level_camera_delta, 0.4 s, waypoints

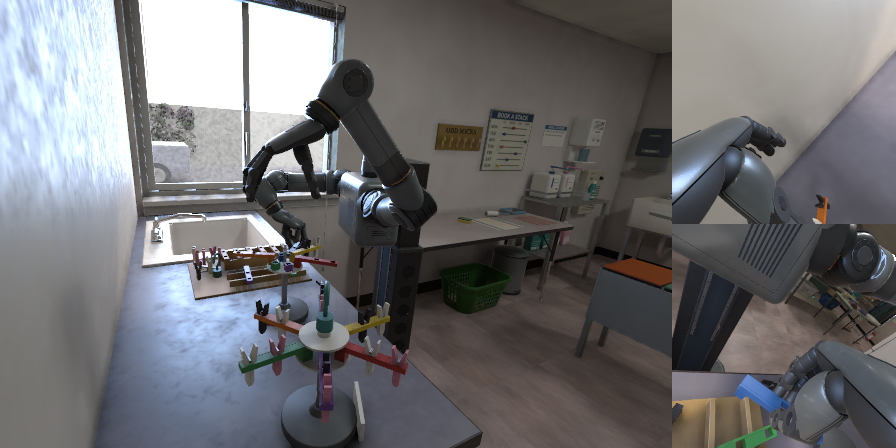R -121 409 1091, 5 100 0, 98 -5 -19, 12, tips 16 33 123, 25 61 125, 6 62 124, -14 43 56. L -88 121 601, 0 100 0, 97 0 25, 96, tips 17 13 122, 29 -106 123, 6 -107 125, -18 -107 121. Base. Camera 535, 2 28 96, 100 -6 0

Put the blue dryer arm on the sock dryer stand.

R493480470499556500488t504526489i499485495m500488495r500500500 L500500500
